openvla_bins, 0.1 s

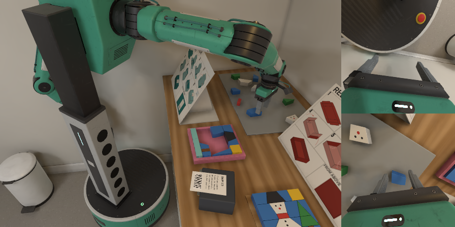R 421 -25 1045, 3 78 63, -74 44 -51, 59. L -465 174 1597, 5 78 63, -99 11 -6, 110. Base. Camera 1593, -5 -77 -63

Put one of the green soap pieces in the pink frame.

146 120 137 128 141 139 136 128 128 128 128 128 128 255 128 128 128
